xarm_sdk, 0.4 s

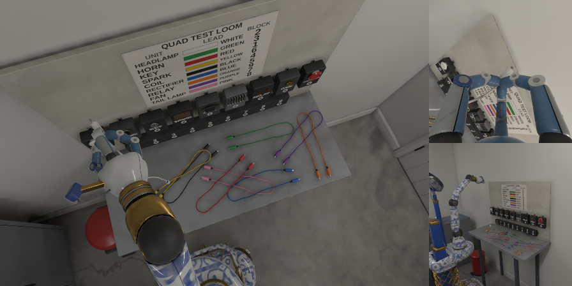R 529 80 676, 93 28 -23, 36 -80 48, 0, tips 0 -8 134, 5 4 131, -7 7 134. Base. Camera 265 -72 1225, 30 -10 -95, -32 -95 0
arm.set_servo_cartesian([528.6, 79.9, 675.5, 115.8, -58.0, 84.5])
arm.set_gripper_position(0)
arm.move_thumb(0.0, -7.9, 133.9)
arm.move_index(4.9, 3.7, 130.9)
arm.move_middle(-7.4, 6.8, 134.5)
base.move(0.0, 0.0, 0.0)

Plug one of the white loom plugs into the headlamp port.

arm.set_servo_cartesian([493.8, 134.2, 670.1, 125.8, -57.4, 76.5])
arm.set_gripper_position(26)
arm.move_thumb(0.0, 7.1, 121.8)
arm.move_index(-9.1, -5.3, 117.8)
arm.move_middle(11.6, -6.1, 116.3)
base.move(0.0, 0.1, 0.0)
